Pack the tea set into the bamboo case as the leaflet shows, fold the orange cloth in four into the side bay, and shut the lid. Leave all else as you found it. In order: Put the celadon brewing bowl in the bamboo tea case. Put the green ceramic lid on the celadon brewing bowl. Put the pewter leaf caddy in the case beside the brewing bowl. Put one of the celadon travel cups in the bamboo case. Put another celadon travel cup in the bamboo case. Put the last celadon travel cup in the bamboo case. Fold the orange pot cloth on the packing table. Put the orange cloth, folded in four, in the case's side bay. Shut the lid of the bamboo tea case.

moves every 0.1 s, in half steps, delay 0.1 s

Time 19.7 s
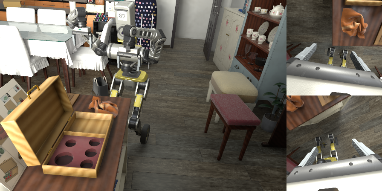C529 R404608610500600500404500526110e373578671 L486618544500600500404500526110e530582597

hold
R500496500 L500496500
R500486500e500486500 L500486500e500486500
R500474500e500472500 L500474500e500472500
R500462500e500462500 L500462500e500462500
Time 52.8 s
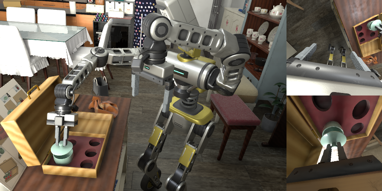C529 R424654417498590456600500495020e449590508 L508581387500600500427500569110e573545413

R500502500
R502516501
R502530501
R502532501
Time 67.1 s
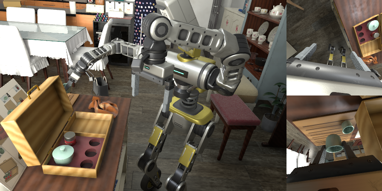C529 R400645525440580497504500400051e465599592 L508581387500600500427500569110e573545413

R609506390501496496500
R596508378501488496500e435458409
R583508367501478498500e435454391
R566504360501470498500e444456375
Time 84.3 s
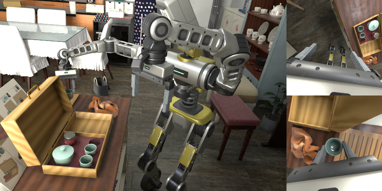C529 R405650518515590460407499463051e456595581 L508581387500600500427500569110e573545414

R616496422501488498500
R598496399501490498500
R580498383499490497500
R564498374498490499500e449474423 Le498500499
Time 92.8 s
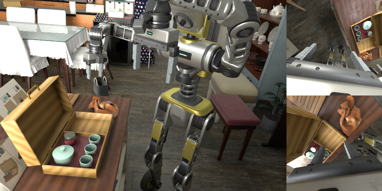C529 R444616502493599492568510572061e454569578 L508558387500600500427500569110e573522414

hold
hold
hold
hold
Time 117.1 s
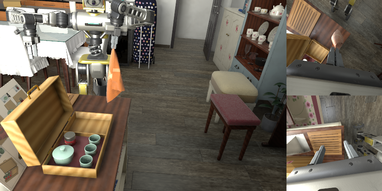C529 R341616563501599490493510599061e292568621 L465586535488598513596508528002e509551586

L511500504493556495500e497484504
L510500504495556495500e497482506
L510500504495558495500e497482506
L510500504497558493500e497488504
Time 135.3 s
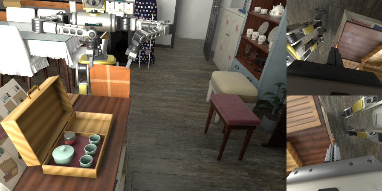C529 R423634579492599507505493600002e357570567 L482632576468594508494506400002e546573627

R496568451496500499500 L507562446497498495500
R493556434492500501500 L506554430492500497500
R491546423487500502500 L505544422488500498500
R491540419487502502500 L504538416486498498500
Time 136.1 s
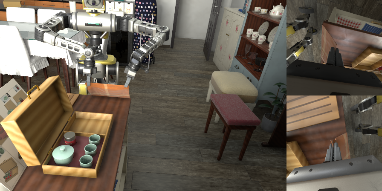C529 R423655551492600496505504600002e359581567 L481653548467594498494495400002e535580606

R489508419486500502500 L504508416486498498500e468504460
R488506417486502502500 L504504416486498498500
R488504415486502502500 L504502416487498496500
R488504417487500504500 L504502417487498496500
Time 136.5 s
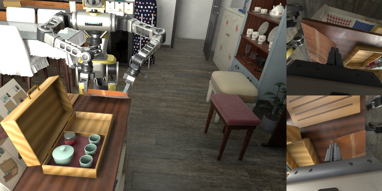C529 R422657536492599488505512599002e362581567 L481654533466594490495487401002e530581600

R488502417487500504500 L504500417488498498500
R489502421486502502500 L504500419488498498500
R490502429487502502500 L504500428488498498500
R489500456491502503500 L506500454
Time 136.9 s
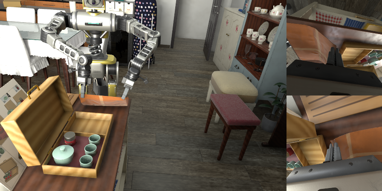C529 R421657519492598480505521598002e367582567 L480654516466592482494479402002e521584592

R491500480
hold
hold
hold
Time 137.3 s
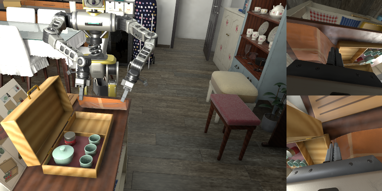C529 R421657514491597477505524597002e369583567 L479654511466592479494476403002e517585589

hold
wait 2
R499504520496500501500 L514506523496496497500
R503506543491500503500 L520512548492496497500
R505506556491500503500 L522512563492496497500
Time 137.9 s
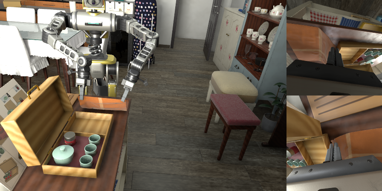C529 R422658519491596474505527596002e367582567 L480655516466591476495473404002e523585594

R503506555491502503500 L519512564492498497500
R503510553491502503500 L517516564492498499500
R503512553491502503500 L518518562492496499500e544490552
R501516553489502502500e500496500 L519522558492496499500e537494547
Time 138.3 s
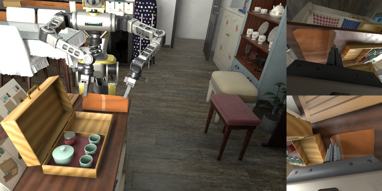C529 R424659531491594468505532595002e364581567 L483658529467589470495467406002e534584605

R500522549489502502500 L515526553492498499500e529500544
R499528542489500502500 L514532547490498496500e524502539
R497532540489500502500 L513534543490498496500
R495536540489502502500 L512536539490498498500
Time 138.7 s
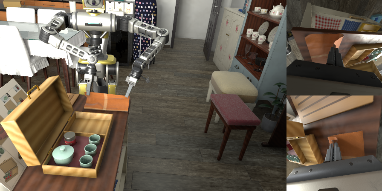C529 R425664539491592462504538592002e365581567 L484663539467587465495461408002e538584611

R496536538489502502500 L512538537490498498500
R496536534489502502500 L513538533492496499500
R495534528491502503500 L512532526494496497500
R496530524493502503500 L510528522494498497500
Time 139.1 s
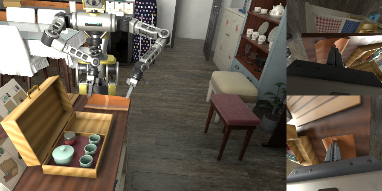C529 R425671547490589456504545589002e367586567 L484670547466585459496455411002e541586618

R495528519494502501500 L511528518
R495526519 L511528518496498497500
R495526517498500502500 L511526516
R494518511 L511518508
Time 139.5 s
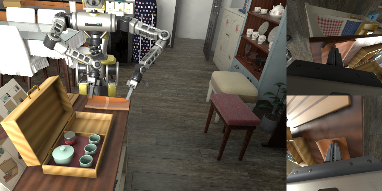C529 R425676552490588453504548588002e370590568 L484676551466583456495452412002e542589620

hold
hold
hold
R496502501 L511502506
R496502501498502502514 L512502514500496498514
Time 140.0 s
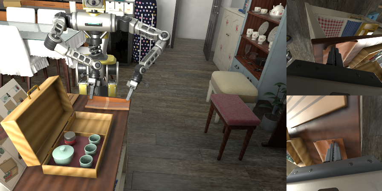C529 R425677552490588453504548588002e370592569 L484677552466583456495452412002e542590621

hold
R498500502
hold
R502496502 L500498502
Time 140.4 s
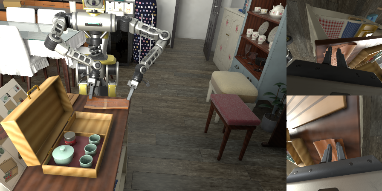C529 R425678553489587452504549587016e370592569 L486677554467583456496452412016e542590623

R504478515502500498500 L502480514
R503456529 L502460527502500498500
R502442533504502499500 L501448529504500499500
R501438531508502499500 L502444527508500499500
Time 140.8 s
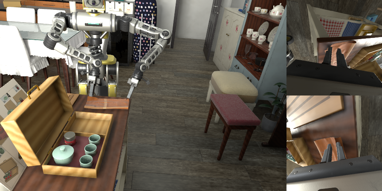C529 R425671557489588453504547588016e369588568 L486671558468584457496453412016e545586628

R493430519516500499500 L498436514514506498500
R476426510522498500500 L486436502521516494517
R434440505523496498500 L466460488519536485500e484480440
R394458504519496497500e377452509 L449490477512556478528e468494411
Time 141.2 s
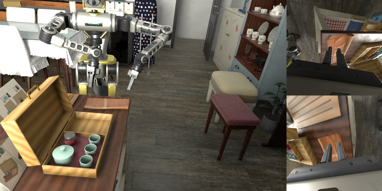C529 R422656561490593465504536593016e357578567 L484659560468589469487464408032e545581625

R372468502515494496500 L446508471504568474500e456506403
R367472504511494498500 L448516471502570474513e451508408
R367474506511494498500 L450516471500568476500e446504414
R367474506513494498500 L450516471500568476513e437504416
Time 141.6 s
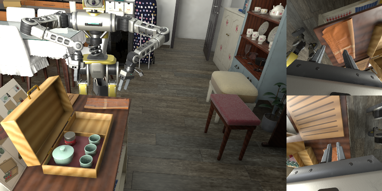C529 R394649562494596474501526596016e326570576 L473660554475596488439474425058e534582605

R367472504513494496500 L452516470500568474500e429502419
R367472504513494496500 L453516468500568474515
R365472505513494498500 L451518467502568476500
R367472504511494498500 L452524470502566476504
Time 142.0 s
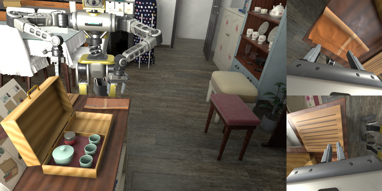C529 R370644563498598481498519598016e306567594 L464663549488599497409487460086e523582592

R378476503511496498500 L464544476501550482500
R398480503508496499500 L478564484500532490500
R439488502506496501500 L491562492499514496500
L498548498
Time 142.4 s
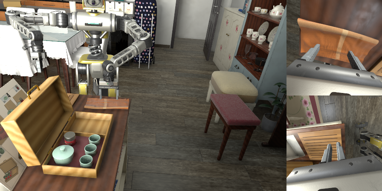C529 R344639564501599488494512599016e292571619 L456672543501600501400501496090e507587583

L500534498
L502526498
R500500500 L500514500
L502512502500500498500
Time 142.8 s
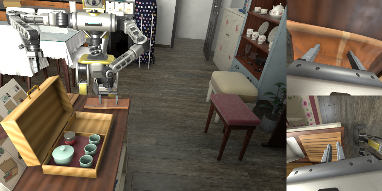C529 R341638564501599490493510599016e292571620 L456680543501600500400501498090e504591583

hold
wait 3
R501500496
hold
hold
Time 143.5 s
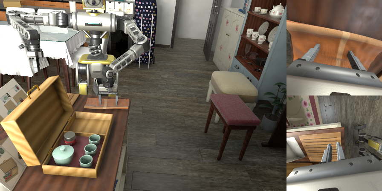C529 R341638564500599490493510599016e292571620 L456680543500600500400500498090e505591583

hold
L502498500500496498500
L502486500500494498500
L498486500
L494496499500498498500
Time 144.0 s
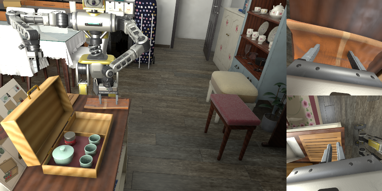C529 R341638563500599490493510599016e292571620 L456679543501600500400501495090e505591583

L494508499
L498512500
L500514500
L500512500
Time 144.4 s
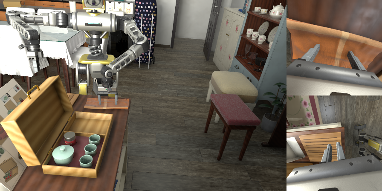C529 R341638563500599490493510599016e292571620 L455680543501600500400501495090e504591582

L502512502
hold
hold
hold
L499500504
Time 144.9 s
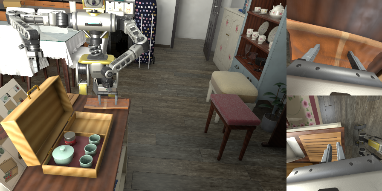C529 R341638564500599490493510599016e292571620 L455680543500600500400500495090e504591583

L497492506
L493496503
L493504503
L495512503
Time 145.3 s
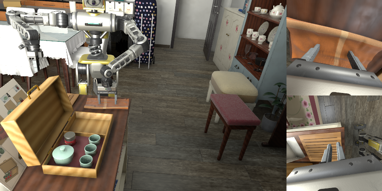C529 R341638563500599490493510599016e292571620 L454680543501600500400501495090e503591582

L500514500
L500514502
L502514502
hold
hold
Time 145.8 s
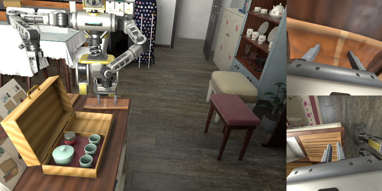C529 R341638564500599490493510599016e292571620 L453680543500600500400500495090e503592582

L502512502
L502512502500500498493
hold
hold
hold
